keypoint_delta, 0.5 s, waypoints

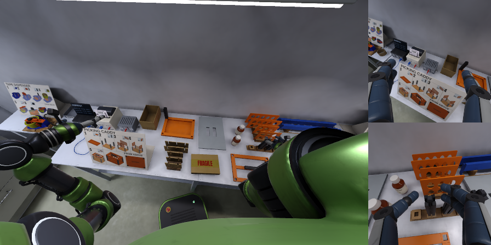R 592 737 397, 15 53 83, 99 -3 -16, 43, tips 0 -31 145, 12 30 146, -12 30 146. L -443 433 323, -21 54 82, 97 0 24, 126, tips 0 75 145, 12 -74 147, -12 -74 147. Base. Camera 922, 0 81 58, 100 0 0

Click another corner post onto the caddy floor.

R499547500514500498487501502t500508500i500491500m500493500 L500500500 B500500500
